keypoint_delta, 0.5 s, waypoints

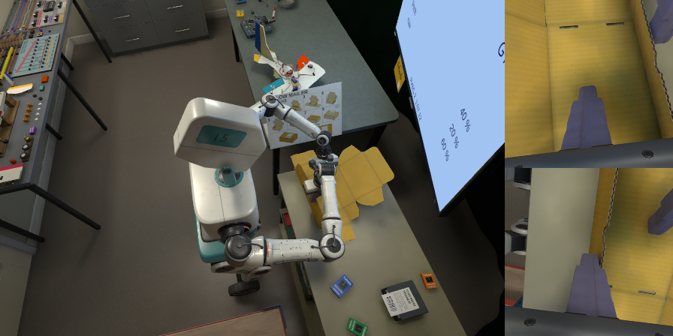R 198 1236 554, -10 100 -2, 96 10 25, 0. L 267 1284 636, 4 82 -57, -95 -14 -27, 0. Base. Camera 1303, -6 86 51, 100 7 0

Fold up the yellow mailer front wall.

R520511497502500506502499506 L497517497490501501498503503
